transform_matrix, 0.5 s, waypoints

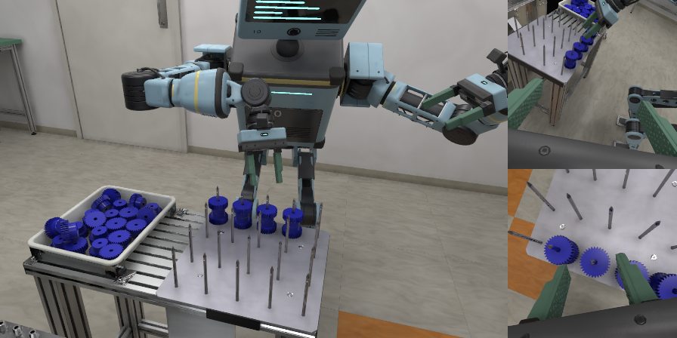R 559 -32 141, 45 17 -88, 37 -93 1, 54. L 491 357 307, 6 -87 -50, -99 -12 8, 110. Base. Camera 1338 -5 555, -89 -7 -44, -9 100 3
right matrix: 0.814 0.366 0.450 0.559 0.323 -0.931 0.172 -0.032 0.482 0.006 -0.876 0.141; gripper: 0.054
left matrix: 0.130 -0.990 0.062 0.491 -0.486 -0.118 -0.866 0.357 0.864 0.083 -0.496 0.307; gripper: 0.110
base: 0.000 0.000 0.000

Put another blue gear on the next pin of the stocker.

right matrix: 0.825 0.328 0.461 0.564 0.289 -0.945 0.155 -0.225 0.486 0.005 -0.874 0.140; gripper: 0.041
left matrix: 0.131 -0.989 0.062 0.491 -0.487 -0.118 -0.865 0.356 0.864 0.083 -0.497 0.307
